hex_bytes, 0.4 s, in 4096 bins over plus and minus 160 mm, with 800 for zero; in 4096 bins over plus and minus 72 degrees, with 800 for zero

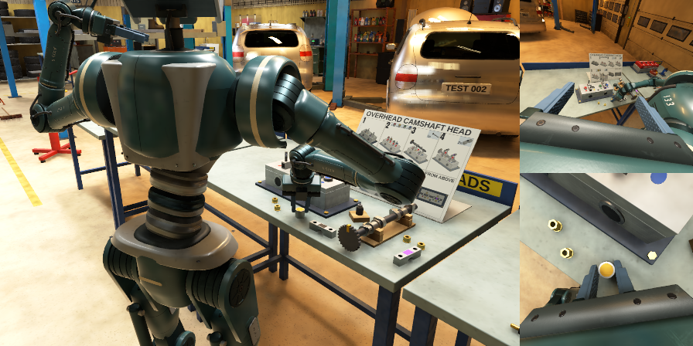R 121 523 1094, 2 93 37, 100 1 -8, 29. L -330 23 1158, 94 31 16, 17 0 -99, 110. Base. Camera 554, 0 35 94, 100 1 0

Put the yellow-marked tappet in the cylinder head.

A627BE62282980179BD70800800800800800800000800800800
